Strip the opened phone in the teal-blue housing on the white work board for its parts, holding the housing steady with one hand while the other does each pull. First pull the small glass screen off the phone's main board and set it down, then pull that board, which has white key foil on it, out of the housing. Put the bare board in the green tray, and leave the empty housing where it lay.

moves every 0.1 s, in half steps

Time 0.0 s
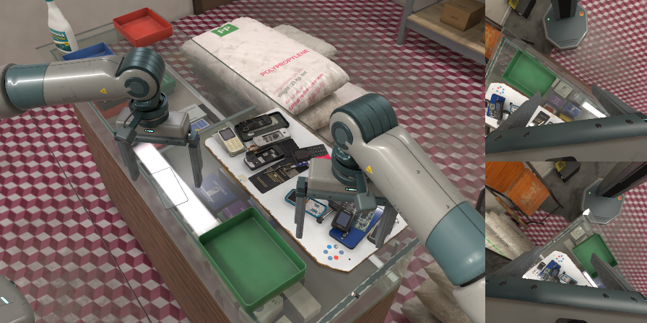C547 R540669360500600500401500515128e577631290 L455675401500600500401500515128e371622396

R496498499500500500492 L497498497
R496506520500514500500e499502523
R494520555500534500484e497504551
R491534585500556500500e493500573
R490542602500572500493e483486578
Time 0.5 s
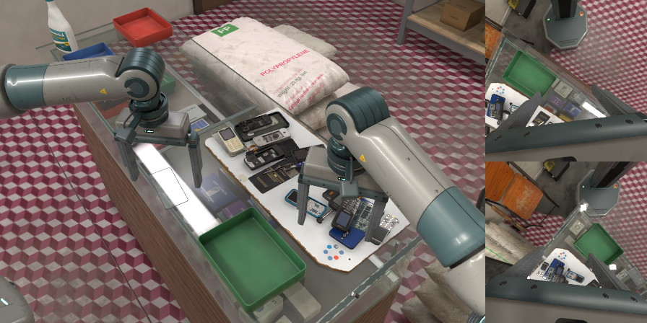C547 R539673369500600500407500536105e577631296 L455675401500600500401500515128e371622396

R491542600501582498500e478476573
R491542593502586499494e474472565
R491538585502588499500e473474563
R492538581502588501493e476488566 L497498497
R493538579502588501500e479500569
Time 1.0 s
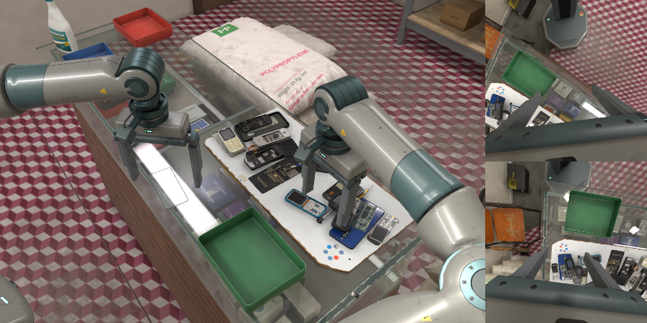C547 R537682389500600499447501585092e571626311 L455675401500600500401500515128e371621395

R493540579502588499494
R491540579502588499500e479508569
R491542577502588499492e479512571
R491546577502588501500e474512572
R493550579502588499492e473520575
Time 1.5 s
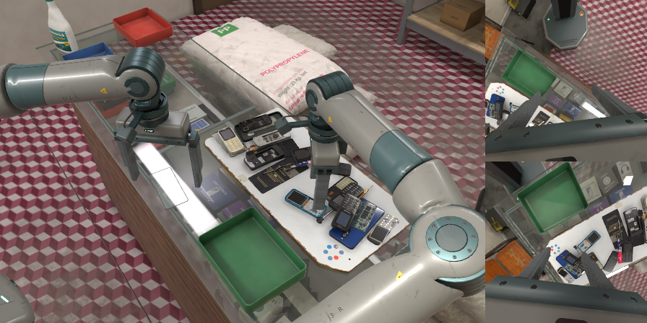C547 R536692406500600499509501600070e567627325 L455675401500600500401500515128e371621396

R493560586502588499500e471528581
R491570591502586499500
R491580591502572501500
R492588583502548501500
R493588565502526501500
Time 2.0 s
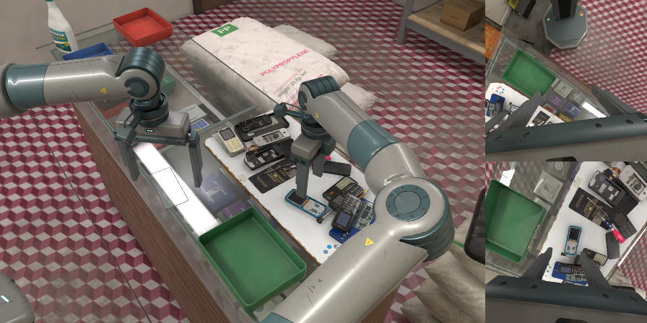C547 R535708425500600499558501581070e560633342 L455675401500600500401500515128e371621395

R494578542
R496554520502504499500
R498528506
hold
hold
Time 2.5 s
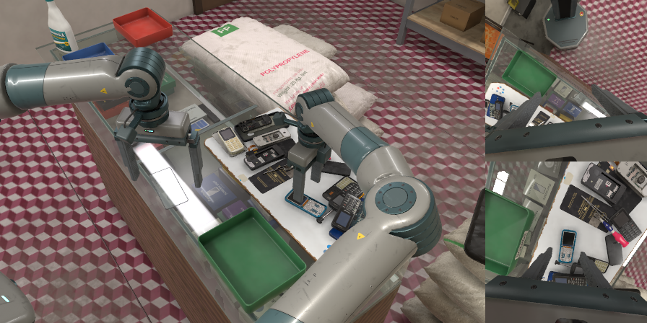C547 R535718429500600500561500579070e558639348 L455675401500600500401500515128e371621395

hold
hold
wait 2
R495494496
hold
R495494496
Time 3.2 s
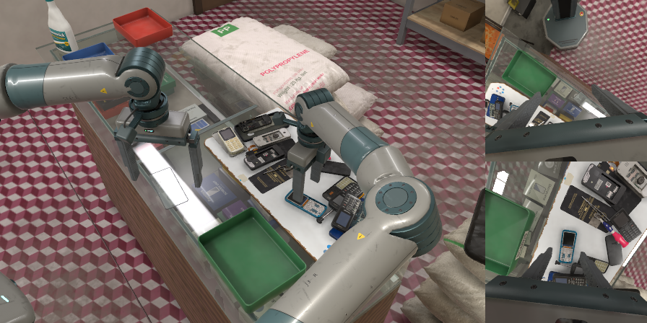C547 R534717429500600500561500580070e558638347 L455675401500600500401500515128e371621395

hold
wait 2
R498530501500500500496e494510513
R498562506
R498580506
R498576506
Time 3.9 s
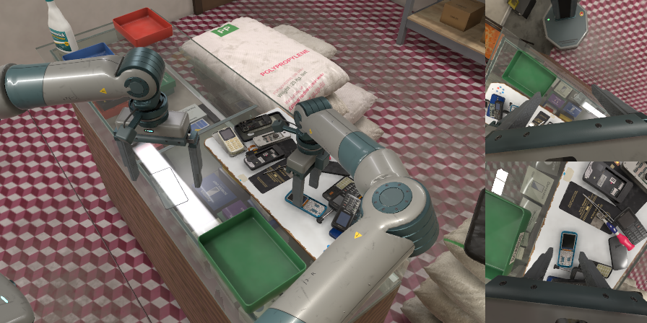C547 R534725430500600500561500580066e558641349 L455675401500600500401500515128e371621395

R498560501
R498546499
R498524499e502526509
R496510499
R496510499500500500460
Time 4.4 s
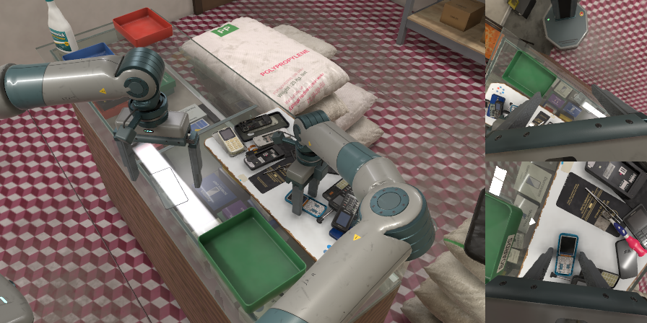C547 R534733430500600500561500580065e558646351 L455675401500600500401500515128e371621395

R498510499500500500460
R499510498500500500460
R499510498500500500490
R499510498500500500490
R499510498500500500490
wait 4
R494478498 L489522497504478493490
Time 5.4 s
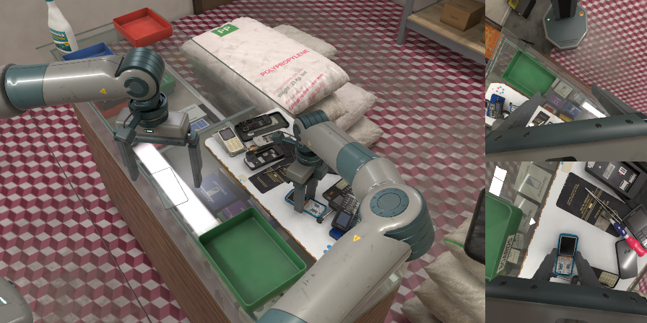C547 R534733431500600500561500580046e558646351 L455675401500600500401500515128e372622396

R489444497500502500500 L478544496508454486483
R468404495500518500500 L470556495511434478500
R447384490500538500500 L467552492510428474493
R424392488500560500500e465434506 L471548491508426473500e427500501
R412412486500574500500 L476546495505426470494e436500497
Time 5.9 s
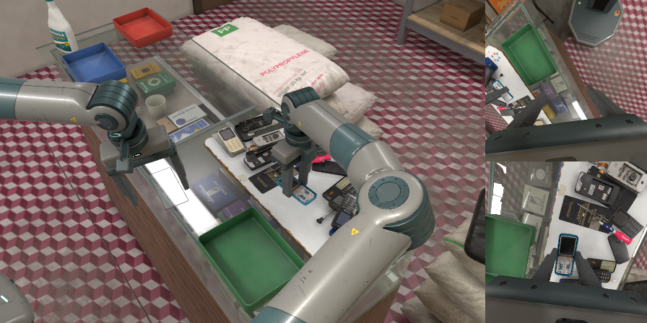C547 R525715429500600500578500563046e556637350 L450687400514598511407516468098e357622396

R406438486500582500500 L482544497503426470500
R403456488498586499500 L484542499502426467495
R403472488500588500500 L484540497498428466500
R403482488500588500500 L482538497496428463494
R404492486500588500500 L482538497493430462500
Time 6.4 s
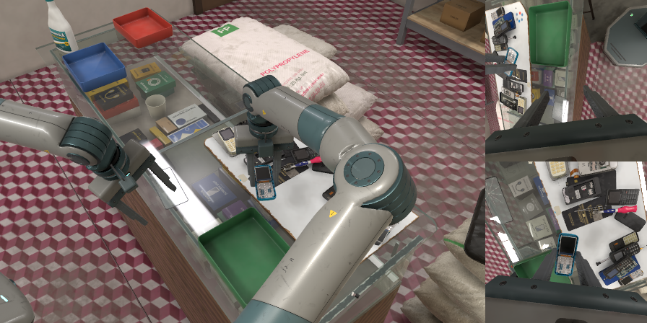C547 R505708427500600500600500504046e547626353 L447696400529593523443535426087e345622395

R404502486499588502500e451478529 L484536497491430460494
R402514485499588502500e458498535 L486538498489432459500
R402526487500588500500e457504539 L486538498488434457494
R400542486500588500500e447502543 L487540496484434456500
R400558486500586500500e436496545 L486540498483436453493
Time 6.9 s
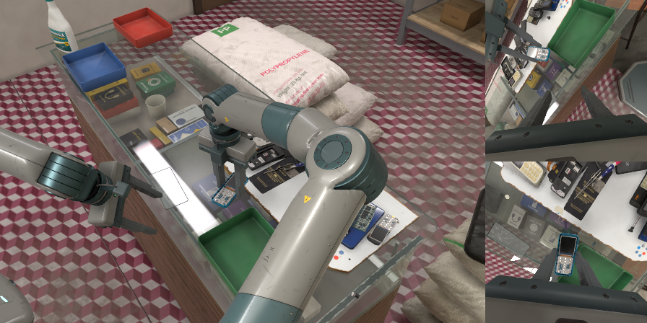C547 R484713424500600500582500443046e537623359 L444704400543584533498537407068e335629397

R406578486500570500500e447520551 L487542496481438452500
R420590488500552500500e461544553 L486544498480440450500
R444590491501530502500 L489548497478440449500
R466580494 L490554499476444449500
R483560495 L492554498478450454500
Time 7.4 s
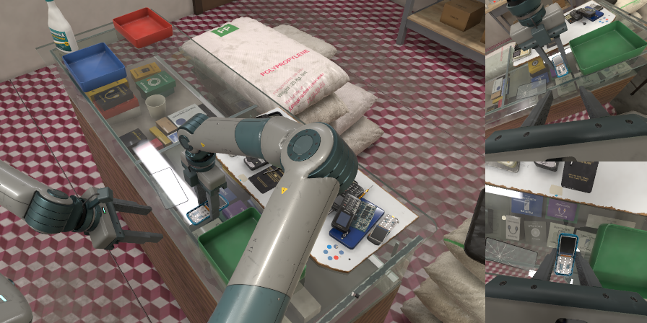C547 R471731423500600500561500421046e528629368 L441715400555572542548514413068e328650402

R493544496500500500500 L493550496481460461500e474620511
R497524497 L497534497489474474500e486580506
hold
R501502498
R503500497500500500520
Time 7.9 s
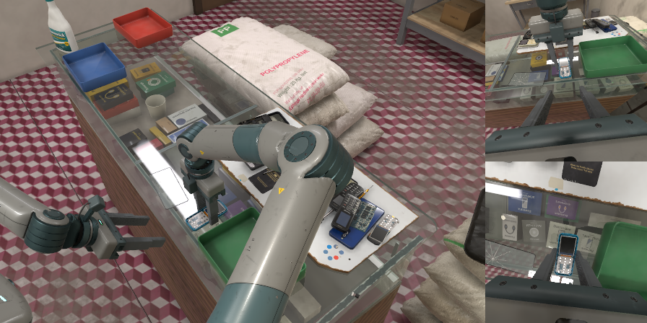C547 R470735423500600500562500421046e527632371 L441721400559567546561500421068e325666403

hold
hold
hold
L499498498
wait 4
R501500498
R502502499
hold
L501498498
hold
hold
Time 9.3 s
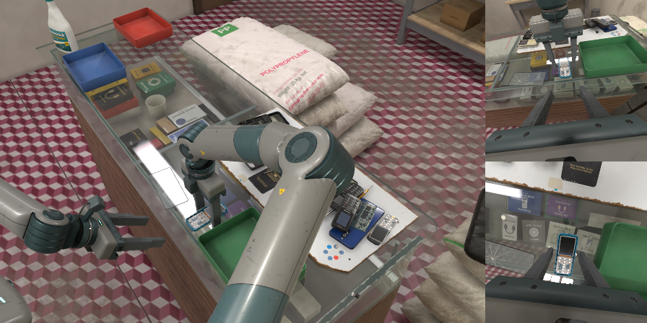C547 R470735423500600500562500421066e528632370 L441721400559567546561500421068e325666403

R502482499500486500500 L523486513
R504464499500468500503 L548474533
R504456501500446500500 L574470552
R504464499500430500500 L584474561e564480515
R502472501500422500500 L582494560500500500500e564492515
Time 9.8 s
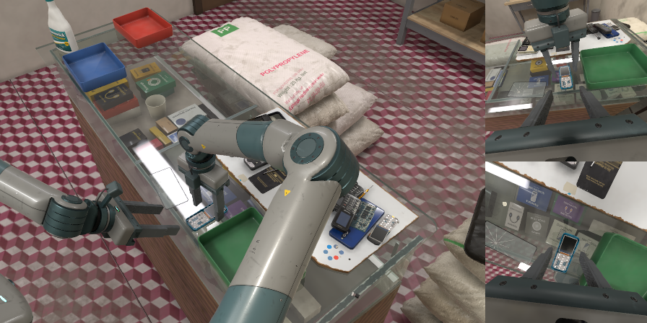C547 R471730423500600500580500440069e530632369 L451717408559567546561500421068e333662405

R504478501500418500500 L574516554e556510515
R504480501500418500500 L553534539
R505480504502416501500 L534538527
R505480504502416501500e510512501 L517528513
R507482504500418500500
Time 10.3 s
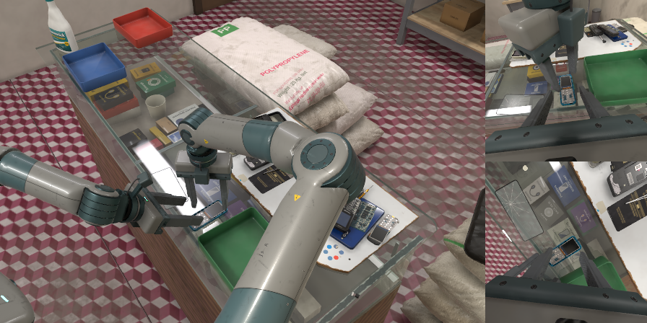C547 R472726424500600500600500497069e533635368 L462722417558567545561500421068e342666408

R509486505500418500500
R512490508500418500500
R515500511500422500500
R515508511500432500500
R511510505500454500500
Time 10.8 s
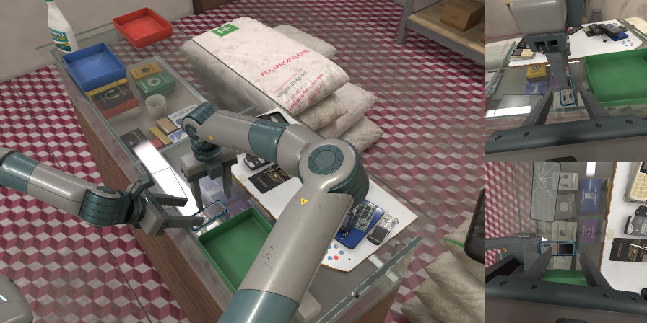C547 R475725426500600500585500553069e535639369 L462723417559567546561500421068e342667408

hold
hold
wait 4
R498498499
hold
hold
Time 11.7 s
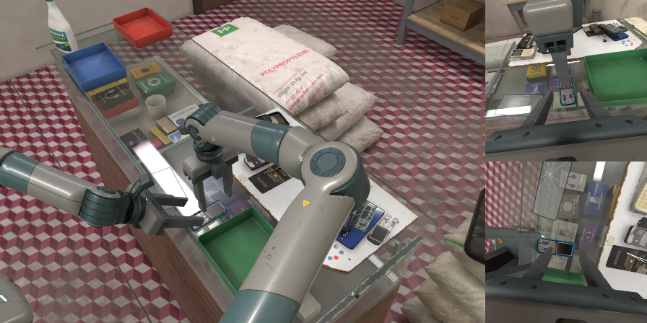C547 R476726427500600500579500561069e536640369 L462723417559567546561500421068e342667408

hold
R499504498 L504516501500500500497
R499510498 L508534507500500500495
R496514499 L510548507
R496516499 L510546509e507538504
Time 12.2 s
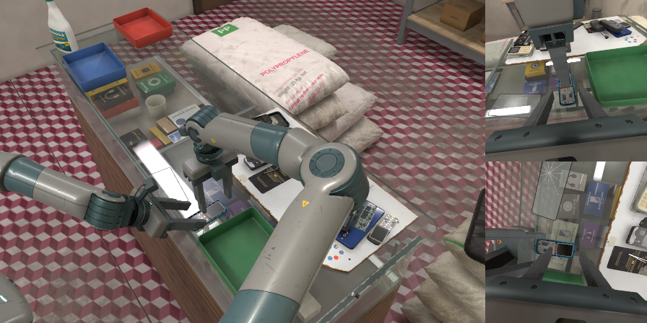C547 R475728427500600500579500561069e536641369 L464729418559567546561500421063e343671408

R496516499 L505538504e506530500
R498514499e491506508 L504528501e504522501
R499510498 L501518498e500518500
Le500512500
hold
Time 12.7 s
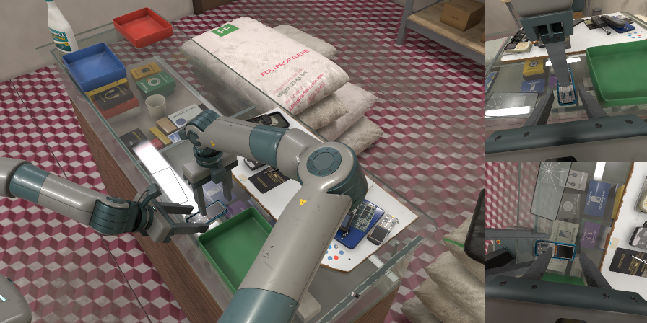C547 R475730427500600500579500561069e535641370 L464733418559567546561500421063e344675408

hold
R500496500 L499504498499500502460
L499504498499500502460
L498504499499500502460
L500504500500500500490
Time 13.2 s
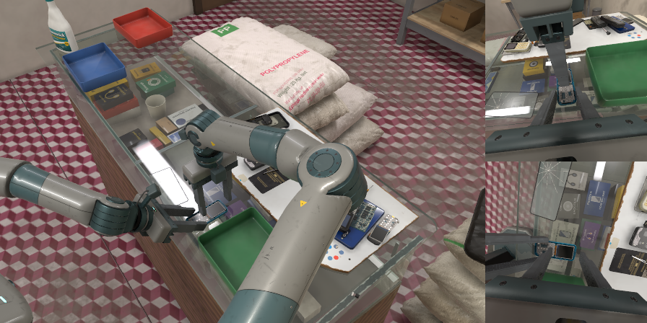C547 R475730427500600500579500561069e535642370 L464733418559566546561500421046e344676408

L500504500500500500490
L500504500499500502490
hold
hold
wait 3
R501508498 L498508499
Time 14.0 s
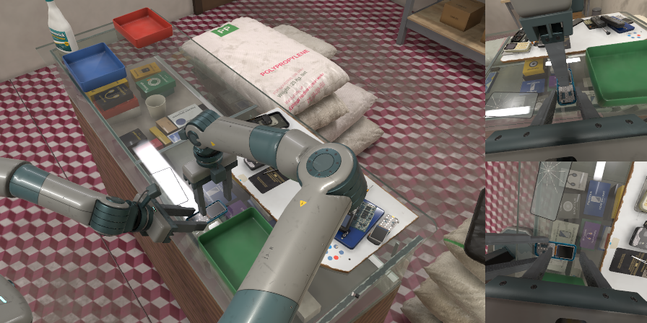C547 R475730427500600500579500561069e535642370 L464733418559566546561500421046e344676408

R501516498
R501524498501500498500 L500510500
R501524498
hold
R501508498
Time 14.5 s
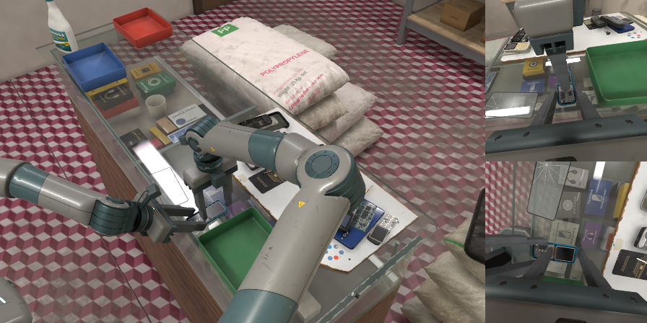C547 R475734427501600500579499561069e535644371 L464733418559566546561500421046e344676408

hold
R501502498500500500460
R501502498500500500460
R501502498500500500460
R497502497500498500460
R497502497500498500460
R497502497500500500460
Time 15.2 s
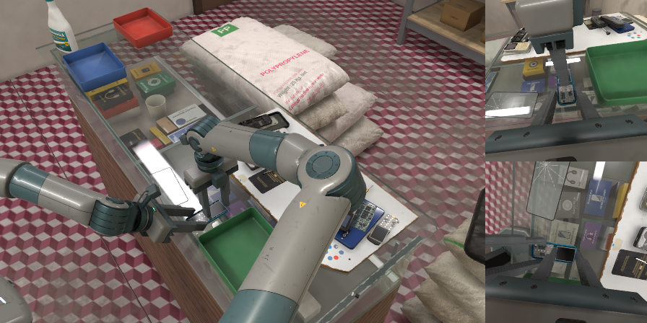C547 R476734427500600500579500561049e535644371 L464733418559566546561500421046e343676408

hold
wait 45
R499500498496500505500
R499496498493500508500
R499494498492500512500
R499494498492500512500
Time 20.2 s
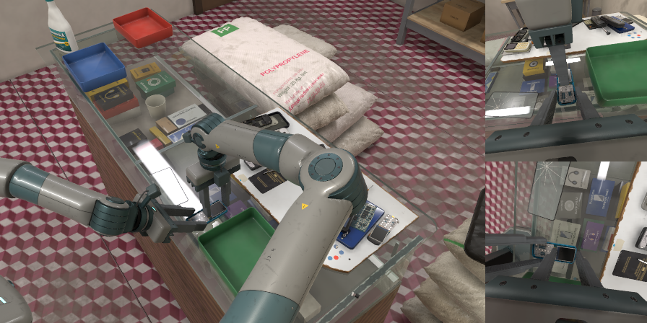C547 R475734427496600497579505561049e536645370 L464733418559566546561500421046e344676408

R499496498493500510500
hold
hold
hold
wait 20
R499498498502498499510
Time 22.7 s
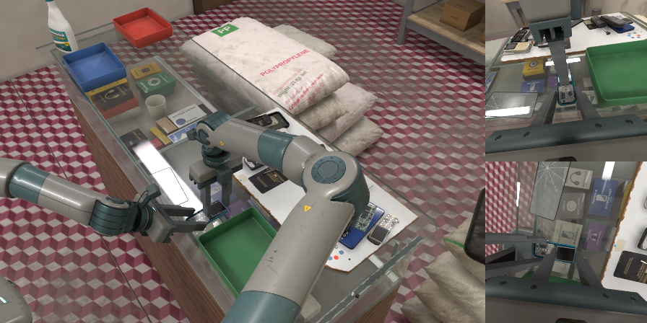C547 R475734427493600494579509561049e537647370 L464733418559566546561500421046e343676408

R499496498507498492509
R499494498513500485503
R503490503510500486500
R510486509
R526490525
